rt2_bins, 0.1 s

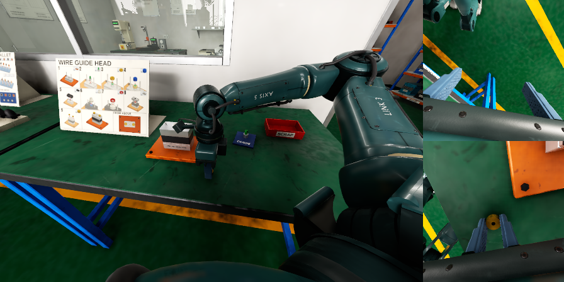R 358 -168 23, -1 1 -100, 80 -60 -1, 23. L 264 387 240, 0 0 -100, 0 100 0, 110. Base. Head -28 37. Camera 106 -41 345, 70 -37 -60, -47 -88 0

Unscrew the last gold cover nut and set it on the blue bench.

0 128 128 128 128 128 128 255 128 128 128 128 128 128 0 128 128 128 128 128
